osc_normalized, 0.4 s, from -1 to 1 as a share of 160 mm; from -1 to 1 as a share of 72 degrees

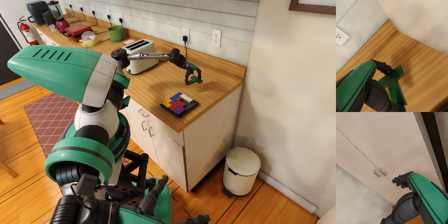R 361 -349 330, 64 68 -36, 69 -72 -12, 96, tips 15 -12 123, 21 106 124, 4 106 125, -13 107 122, -28 104 102. L 443 497 85, 0 0 -100, -84 -53 0, 85, tips 15 1 125, 23 -99 126, 6 -99 125, -10 -42 56, -22 -42 51. Base. Camera 380 -525 737, -9 75 -66, 99 2 -11

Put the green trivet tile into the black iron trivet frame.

[0.000, 0.000, 0.000, 0.000, 0.000, 0.000, -1.00, 0.000, 0.000, 0.000, 0.000, 0.000, 0.000, 0.000, 0.000, 0.000, 0.000, 0.000, 0.000, 0.000, 0.000, 0.000, -0.070, -0.235, -0.016, -0.002, -0.002, -0.347, -0.45, 0.000, 0.000, 0.000, 0.000, 0.000, 0.000, 0.000, 0.000, 0.000, 0.000, 0.000, 0.000, 0.000, 0.000, 0.000, 0.000, 0.000, 0.000]
